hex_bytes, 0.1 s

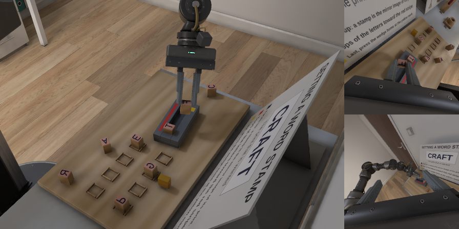R -256 203 519, 81 33 48, 37 34 -86, 110. L 18 573 634, -10 77 -63, -99 -12 2, 23. Camera 680, -2 70 71, 100 3 0

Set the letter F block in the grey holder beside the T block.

80080080080080080000082284782E71F7D38ECFFF
